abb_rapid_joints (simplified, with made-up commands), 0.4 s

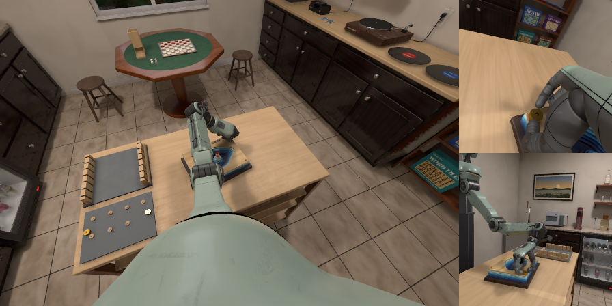R joints -5 44 53 -42 -101 113, 752 -96 65, 21 -12 -97, -36 -93 4, 15, tips 23 32 128, 23 79 130, 8 54 76, -14 51 68. Torso joints 624. Base. Camera 103 -11 796, 59 -9 -81, -15 -99 0
MoveAbsJ [-4.8,43.9,53.4,-41.9,-101.4,113.0], v10, fine, tool0;
g_MoveTo 14.7;
Set_thumb [22.8,32.3,128.3];
Set_index [23.2,78.6,129.9];
Set_middle [8.2,53.7,76.1];
Set_ring [-13.5,51.3,67.6];
Set_torso [624.5];
Set_base [0.0,0.0,0.0];

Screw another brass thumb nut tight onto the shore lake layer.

MoveAbsJ [-3.0,32.6,74.1,-39.2,-90.8,85.9], v300, fine, tool0;
g_MoveTo 16.4;
Set_thumb [23.0,30.9,128.5];
Set_index [22.6,80.2,129.7];
Set_middle [8.2,51.7,87.3];
Set_ring [-13.5,48.3,77.9];
